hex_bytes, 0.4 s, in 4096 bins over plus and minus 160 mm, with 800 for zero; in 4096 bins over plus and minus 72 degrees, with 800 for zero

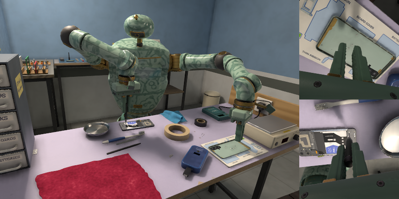R -88 317 732, -1 100 0, -84 -1 -54, 11. L 372 366 619, 3 99 -10, -67 -6 -74, 12. Base. Camera 419, 2 34 94, 100 -5 0

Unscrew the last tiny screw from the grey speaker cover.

7F58047D480680AC89FFF800800800800800800E3B800800800
